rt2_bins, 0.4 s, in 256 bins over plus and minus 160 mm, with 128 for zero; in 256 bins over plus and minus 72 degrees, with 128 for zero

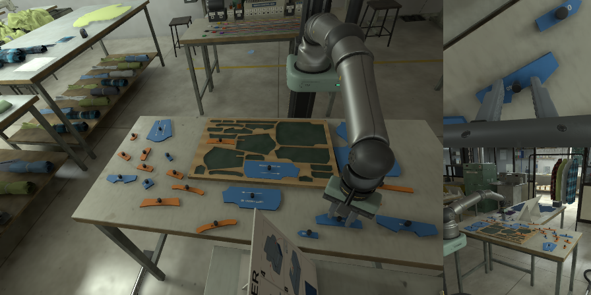R 776 12 23, 6 -3 -100, -43 -90 0, 33. Base. Camera 1103 -180 616, -68 -21 -71, -18 98 -12

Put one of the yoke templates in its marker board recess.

0 128 128 128 128 128 128 255 128 128 128
